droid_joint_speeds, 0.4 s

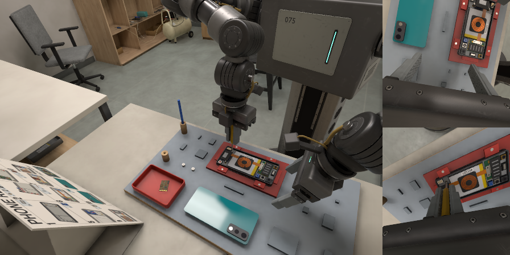R joints 114 -1 -109 97 -67 20 4, 477 2 87, 1 1 -100, -8 100 1, 13. L joints 119 42 -125 112 -40 17 -91, 525 198 101, 11 -45 -88, -96 -26 1, 94. Torso joints 632. Camera 849 308 552, -45 -61 -65, -74 66 -10

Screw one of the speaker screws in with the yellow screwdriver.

[-0.06, 0.00, 0.08, -0.04, -0.11, -0.04, 2.12, 1.00, 0.00, 0.00, 0.00, 0.00, 0.00, 0.00, 0.00, 0.15, 0.001]
